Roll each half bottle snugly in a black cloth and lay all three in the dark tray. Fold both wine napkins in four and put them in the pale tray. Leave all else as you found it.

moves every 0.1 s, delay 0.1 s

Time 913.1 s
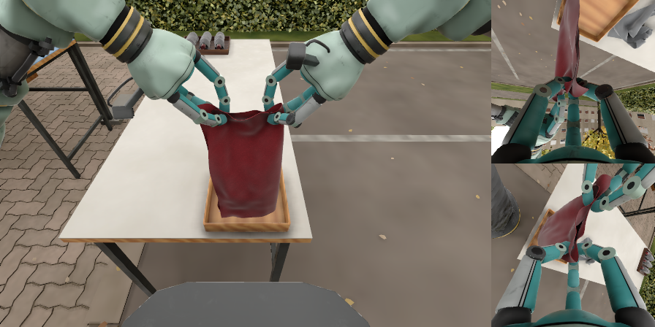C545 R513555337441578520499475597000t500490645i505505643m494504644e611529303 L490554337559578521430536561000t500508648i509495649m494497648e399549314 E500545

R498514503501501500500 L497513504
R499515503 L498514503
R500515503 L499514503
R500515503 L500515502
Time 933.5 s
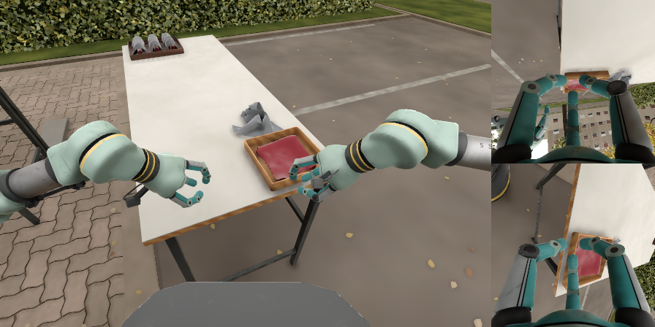C545 R535606343451581532493460591024t500480646i517510646m482510647e627555292 L473606340544581539419517556023t500520647i517490646m483490647e384579297 E500545

B482553468
B484548471
B485543475
B487537479
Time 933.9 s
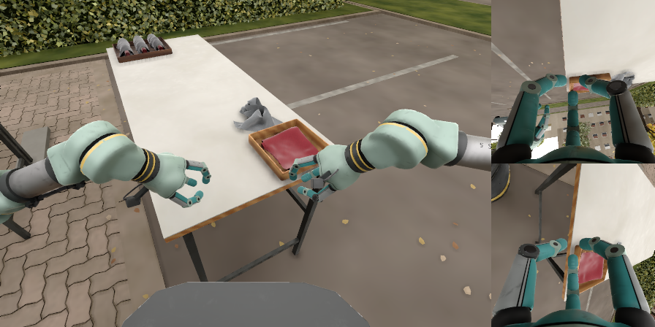C545 R536606343451581532493460591024t500480646i517510646m482510647e627555292 L473606340544581539419517556023t500520647i517490646m483490647e384579297 E500545

B489530482
B492523486
B494516490
B497508495
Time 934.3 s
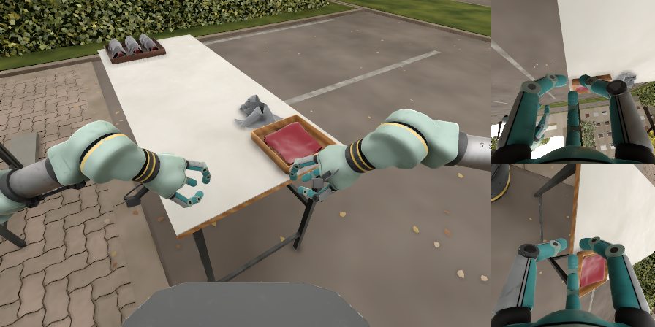C545 R536606343451581532493460591024t500480646i517510646m482510647e628555292 L473606340544581539419517556023t500520647i517490646m483490647e385579297 E500545

B499504497
L502498499500500500500 B501506495
B501512489
B501519483
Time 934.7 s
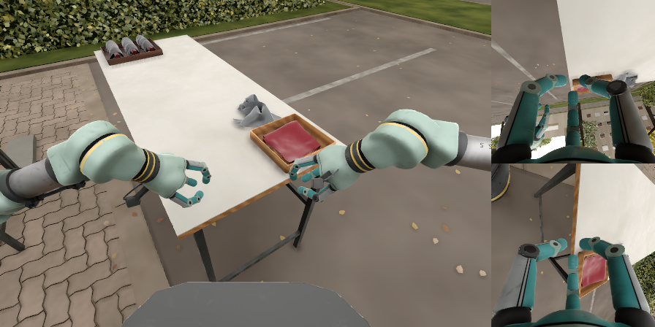C545 R535606343451581532493460591024t500480646i517510646m482510647e625555292 L472606340544581539419516556023t500520647i517490646m483490647e382579296 E500545

B502526477
B503532472
B503538466
L500500500 B504544461
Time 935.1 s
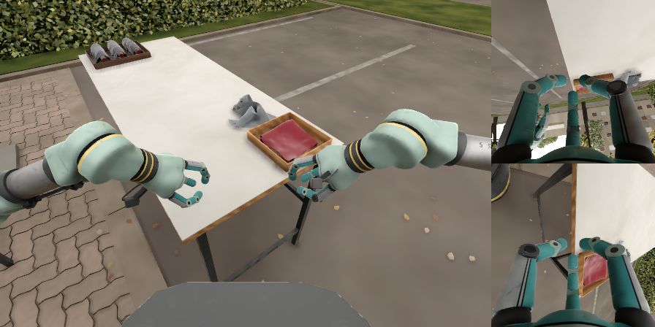C545 R535606343451581532493460591024t500480646i517510646m482510647e626555292 L473606340544581539419517556023t500520647i517490646m483490647e383579296 E500545

B505549456
B505553452
B505557449
B506561445
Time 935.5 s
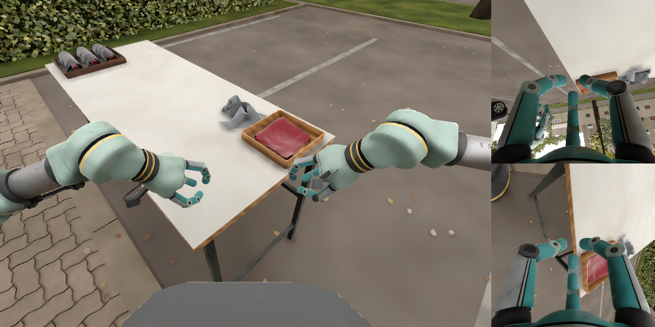C545 R535606343451581532493460591024t500480646i517510646m482510647e626555292 L473606340544581539419517556023t500520647i517490646m483490647e383579296 E500545

B507565442
B508568440
B508569438
B508570437
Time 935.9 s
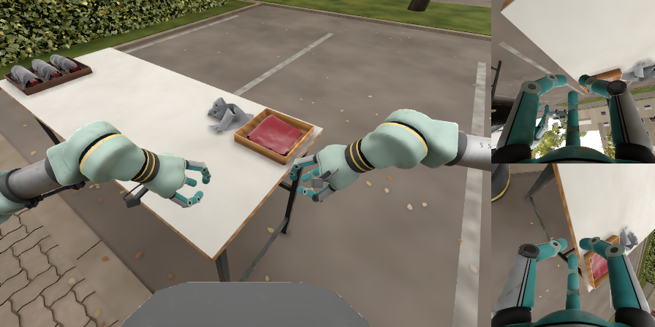C545 R535606343451581532493460591024t500480646i517510646m482510647e627555293 L473606340544581539419517556023t500520647i517490646m483490647e383579297 E500545

B508571436
B508572436
B508571436
B507570437
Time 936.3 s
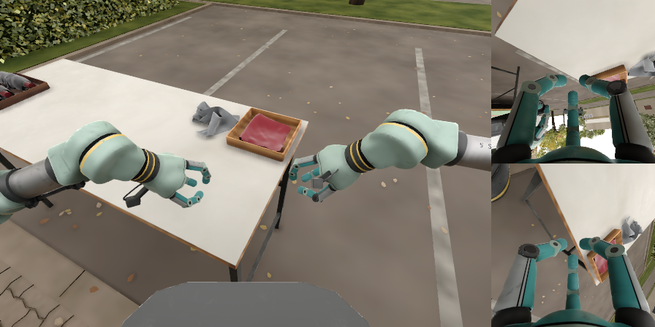C545 R535606343451581532493460591024t500480646i517510646m482510647e627555292 L473606340544581539419517556023t500520647i517490646m483490647e383579297 E500545

B507568439
B507566441
B507563443
B506560447
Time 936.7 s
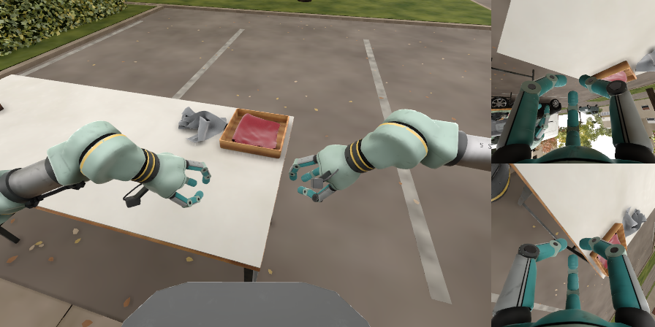C545 R535606343451581532493460591024t500480646i517510646m482510647e627555292 L473606340544581539419517556023t500520647i517490646m483490647e384579297 E500545

B506555451
B505551454
R502499499 B504546459
B503540464
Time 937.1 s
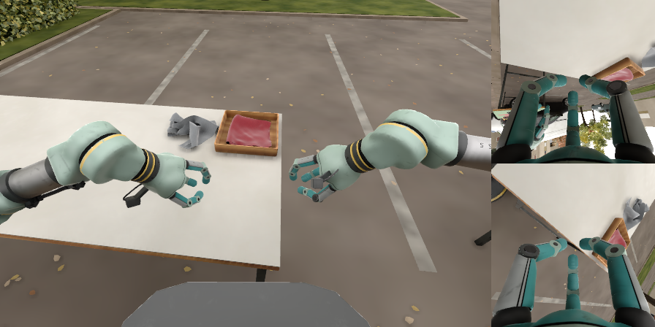C545 R536606343451581532493460591024t500480646i517510646m482510647e627555292 L473606340544581539419517556023t500520647i517490646m483490647e384579296 E500545

B503534469
B502529474
B502522480
B501515486
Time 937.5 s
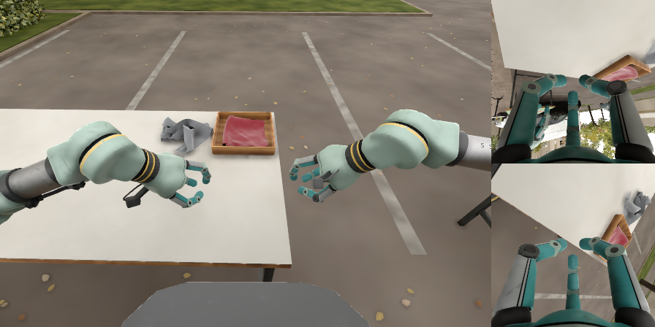C545 R536606343451581532493460591024t500480646i517510646m482510647e628555292 L473606340544581539419517556023t500520647i517490646m483490647e384579296 E500545

B501509492
hold
hold
hold
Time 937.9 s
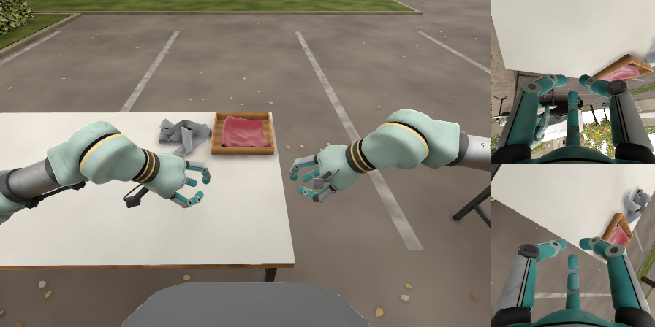C545 R536606343451581532493460591024t500480646i517510646m482510647e627555292 L473606340544581539419517556023t500520647i517490646m483490647e384579296 E500545

hold
hold
hold
L496499502501501500500t500503500i503499500m497499500
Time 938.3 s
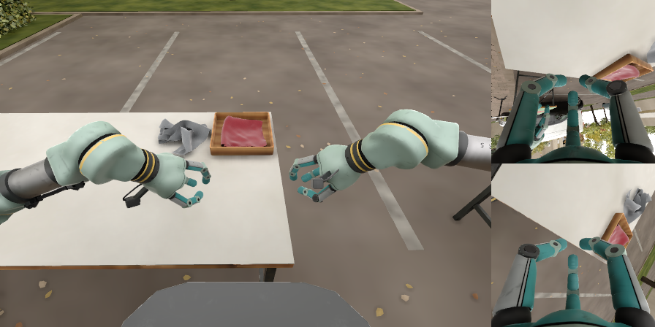C545 R535606343451581532493460591024t500480646i517510646m482510647e627555292 L473606340544581539419517556023t500520647i517490646m483490647e383579296 E500545

L493499505501502501500
L487499510502503501500
L483499513503504502500
L478500517504505502500
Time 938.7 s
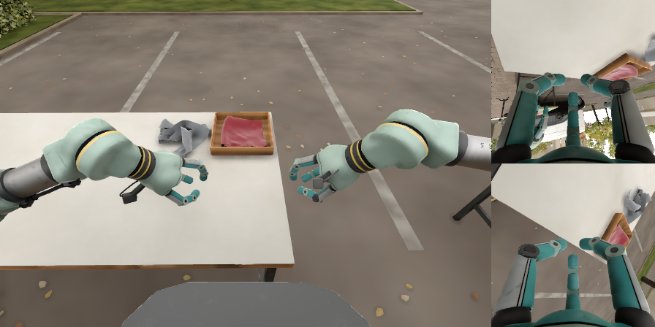C545 R535606343451581532493460591024t500480646i517510646m482510647e627555292 L469606343544581539421514559029t500523647i520489646m480489647e381578294 E500545

L476501521505506503500
L474503523505506503500
L474503524505506503500
L475504523505506503500
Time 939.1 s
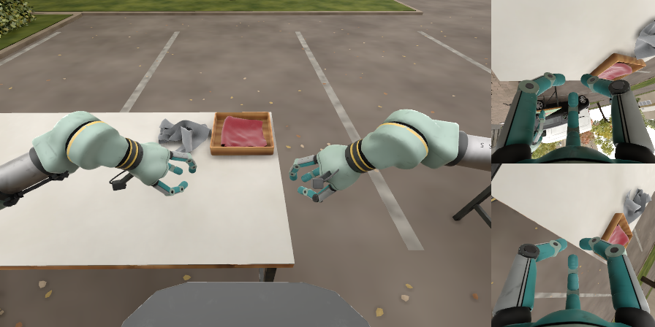C545 R535606343451581532493460591024t500480646i517510646m482510647e627555292 L460607352544580541425508566029t500523647i520489646m480489647e377577290 E500545

L476504523505506503500
L478506523505506504500
L479506524506506504500
L480507524506507503500
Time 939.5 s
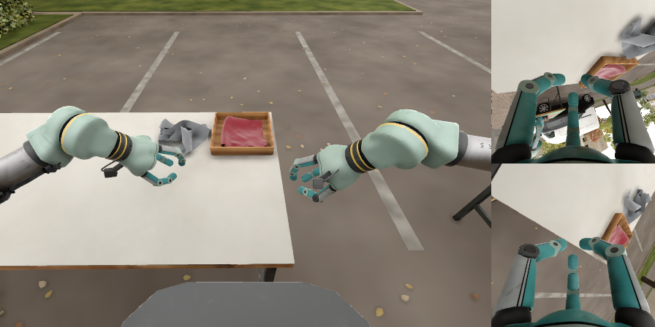C545 R535606343451581532493460591024t500480646i517510646m482510647e627555292 L452610361544579542431501572029t500523647i520489646m480489647e376576288 E500545

L481507523505506503500
L482507523505506503500
L484508523505506503500
L485508523505507503500
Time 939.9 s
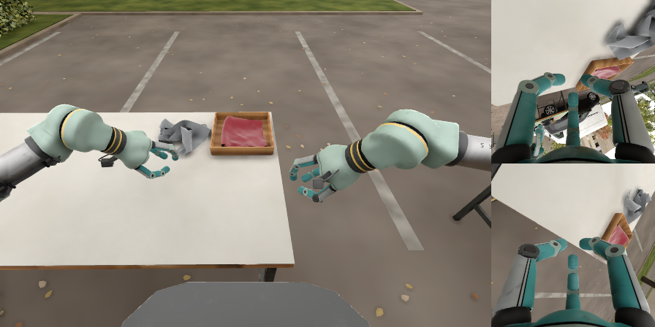C545 R535606343451581532493460591024t500480646i517510646m482510647e627555292 L445613370545578543437494577029t500523647i520489646m480489647e376577289 E500545

L486509523506506504500
L488509524506506504500
L489510524505506503500
L491510523505506503500
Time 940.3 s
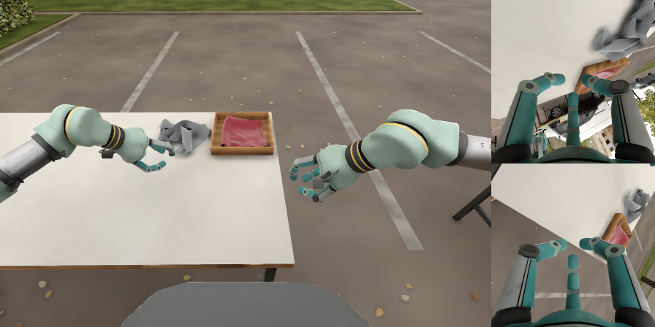C545 R535606343451581532493460591024t500480646i517510646m482510647e627555292 L440617379545577545444486582029t500523647i520489646m480489647e379578291 E500545

L492510523505506503500
L493512523505506504500
L493513523505506503500
L494515523505506503500
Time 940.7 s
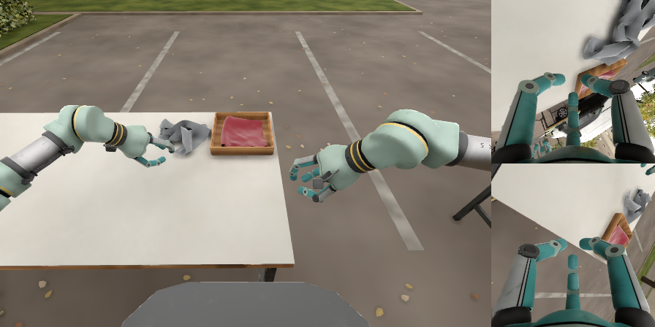C545 R535606343451581532493460591024t500480646i517510646m482510647e627555292 L438621388546576545451479585029t500523647i520489646m480489647e384580296 E500545

L494517523506506503500
L495519524506506504500
L495520523505506504500
L497518520504505503500
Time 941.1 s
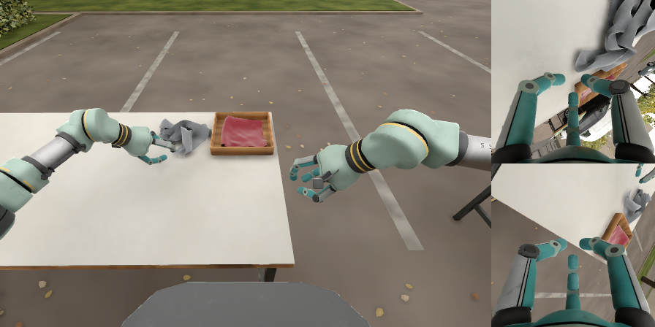C545 R535606343451581532493460591024t500480646i517510646m482510647e627555292 L436629397547575546459472587029t500523647i520489646m480489647e390582301 E500545

L498516517504505502500
L500512513503503502500
L500508509502502502500
L500503504502501501500
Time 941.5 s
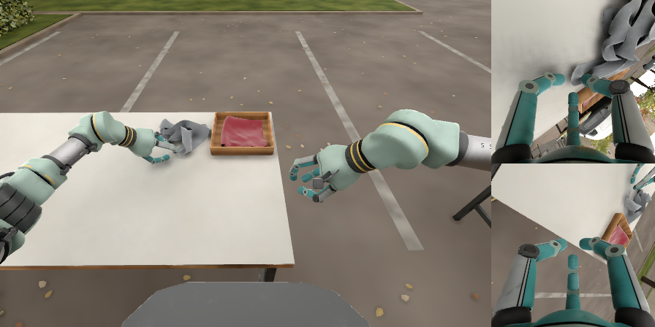C545 R535606343451581532493460591024t500480646i517510646m482510647e627555292 L435634403547575547465468588029t500523647i520489646m480489647e397584305 E500545

hold
L500499499
hold
hold
hold
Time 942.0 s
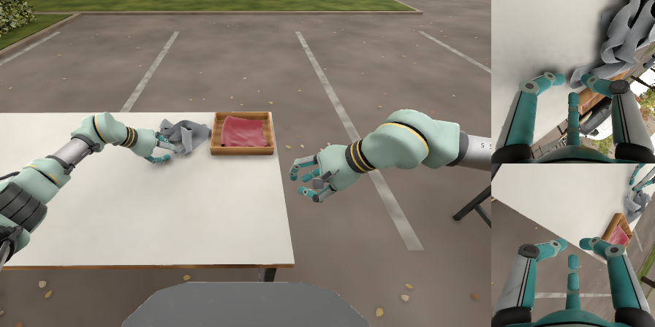C545 R535606343451581532493460591024t500480646i517510646m482510647e627555292 L435635404547574547465466587029t500523647i520489646m480489647e397584305 E500545

L500499499500501500500
L500499500500502500500
L499500502500503500500
L499501503500504500500
L499501503500505500500
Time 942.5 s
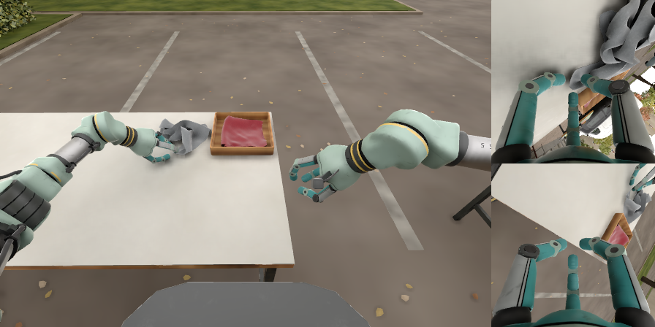C545 R535606343451581532493460591024t500480646i517510646m482510647e627555292 L435635405549574546468467589029t500523647i520489646m480489647e399584307 E500545

L500501503500506500500
L500501503500506500500
L501500503500505500500
L502499503500503501500
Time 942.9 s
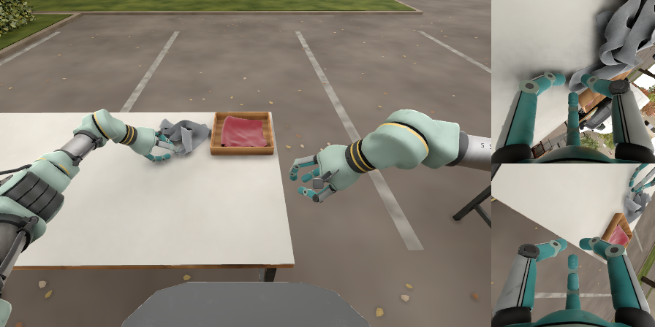C545 R535606343451581532493460591024t500480646i517510646m482510647e627555292 L435636406552574542475467591029t500523647i520489646m480489647e405582311 E500545

L503499502
L505499502
L506499502
L506499502
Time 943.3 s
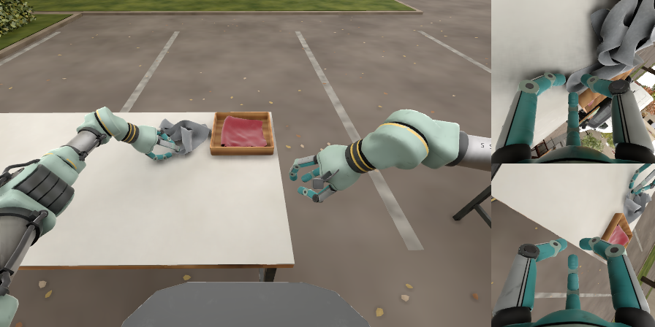C545 R535606343451581532493460591024t500480646i517510646m482510647e627555292 L436636408552575541476467591029t500523647i520489646m480489647e408581313 E500545

L506499501
L506499501
L506499501i500499501
L505499501
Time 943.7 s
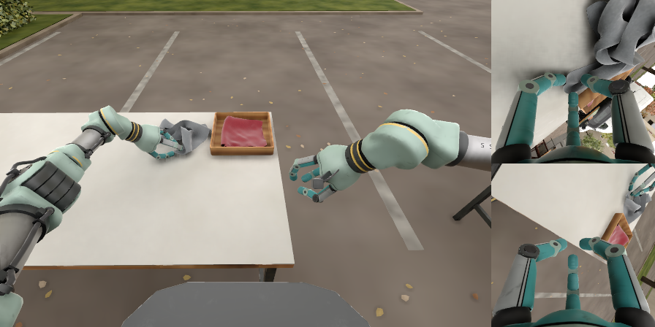C545 R535606343451581532493460591024t500480646i517510646m482510647e627555292 L438636409552575541476467591029t500523647i519489646m480489647e411580315 E500545

L505499501i501499501
L504498500
hold
L501498498
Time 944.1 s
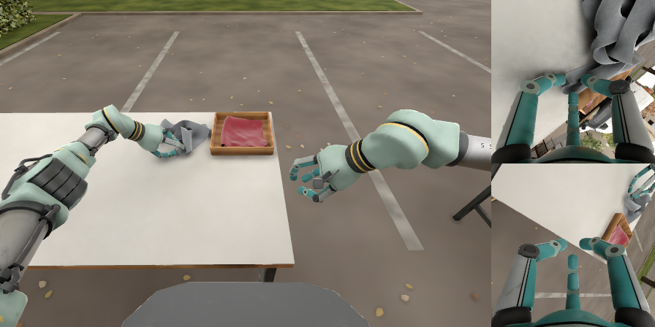C545 R535606343451581532493460591024t500480646i517510646m482510647e627555292 L439636410552575541476467591029t500523647i519489647m480489647e413580316 E500545

hold
Li502499500
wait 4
L500499496
hold
L500498496
hold
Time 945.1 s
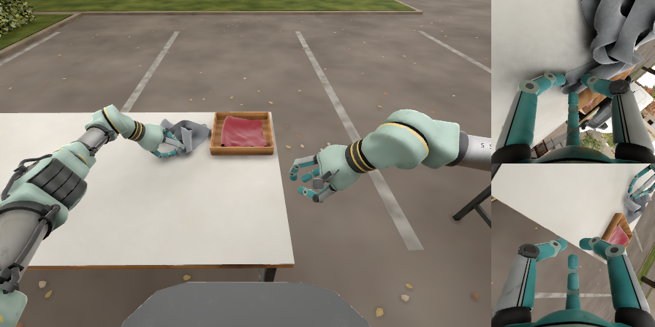C545 R535606343451581532493460591024t500480646i517510646m482510647e627555292 L439636410552575541476467591029t500523647i519489646m480489647e412580316 E500545

hold
Li502499501
L501498497t500497500i499501501m503501500
Lt500496498i496502498m505503498
L501499498t500491496i489506495m511506495
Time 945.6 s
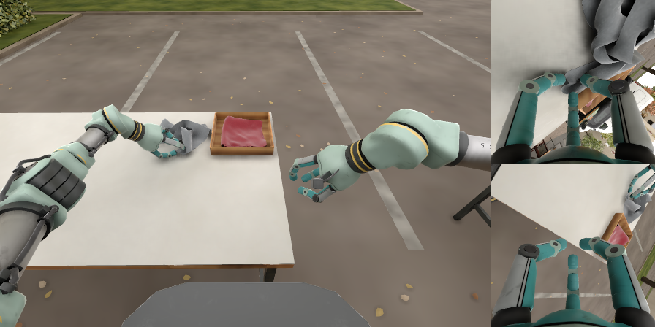C545 R535606342451581532493460591024t500480646i517510646m482510647e627555292 L439636410552575541476467591025t500520646i519490647m482490646e412580315 E500545

L502499499500501499500t500488495i484509492m515509492
L503498499i488507494m512507494
L504498499t500507503i506496504m494496504
L504499498t500510505i511493506m489493506
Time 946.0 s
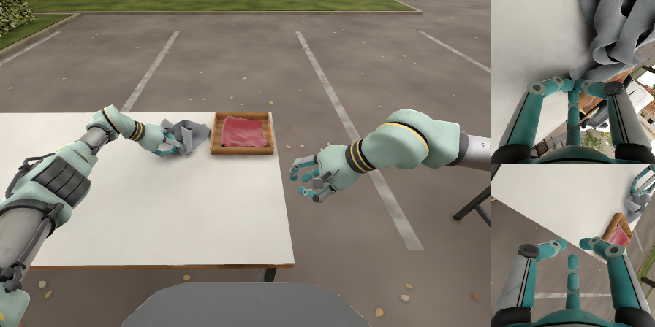C545 R535606342451581532493460591024t500480646i517510646m482510647e627555291 L440637410553574541476467591004t500512643i509496642m492496642e415579317 E500545

L503499498501500500500t500510504i511493506m488492506
Lt500503501i505497502m495497502
L501499497i501499500
Lt500499500
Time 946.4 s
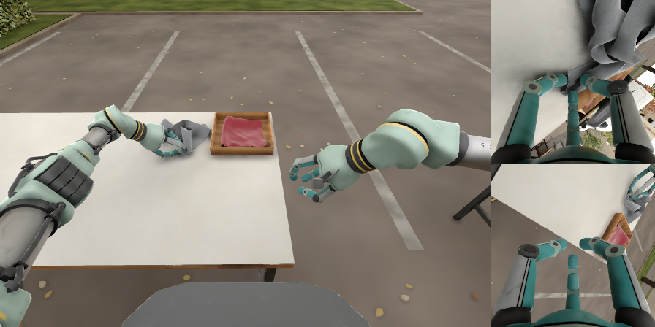C545 R535606342451581532493460591024t500480646i517510646m482510647e627555292 L441637411553574541477466591024t500521646i517490647m482489647e415580317 E500545

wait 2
Lt500498499i499501499m503502498
L501499498500499499500t500495498i494504498m508505497
L502500498t500492496i490506495m511507494
Lt500491496i489507494m512507494
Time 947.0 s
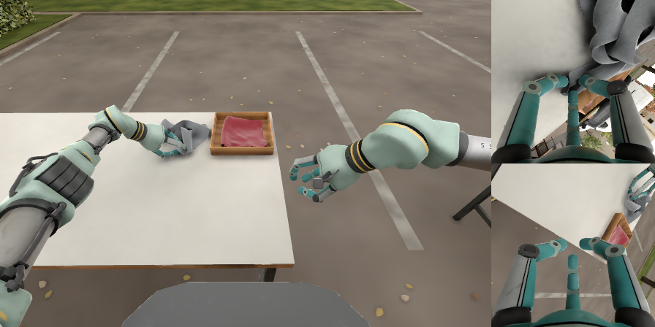C545 R535606343451581532493460591024t500480646i517510646m482510647e627555292 L441637411553574541476467591015t500517645i513493645m486492645e416580317 E500545

Lt500493497i491505495
Lt500504504i506496505m494496505
Lt500505503i503497503m497497503
Lt500499500i497501499m503501499
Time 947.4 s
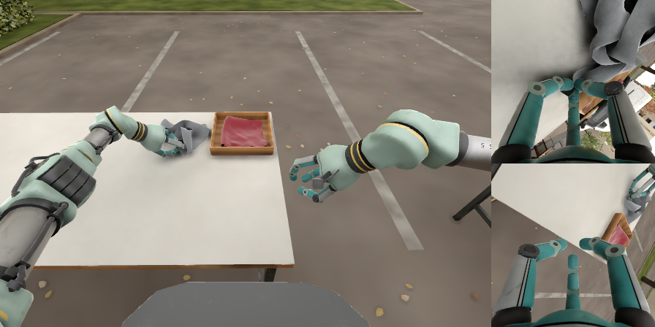C545 R535606342451581532493460591024t500480646i517510646m482510647e627555291 L441637411553574541476467591007t500513645i509495644m490495644e416580317 E500545

Lt500502501i504498502m497498502
Li503498502
Lt500500501i500500501m499500501
L501498496t500498501i500500501m500500501
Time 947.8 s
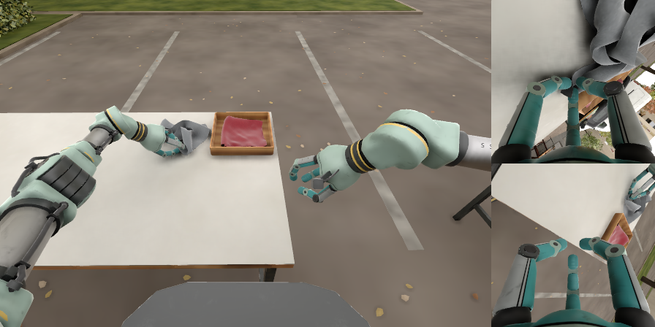C545 R535606342451581532493460591024t500480646i517510646m482510647e627555291 L441637411553574541476467591013t500516646i512493646m488493646e416580317 E500545

L500499496t500497499i497502499m503502499
L499499495t500494497i493504496m508504496
L499499495t500498501i499501501m501500501
Lt500499500i499501500m501500500
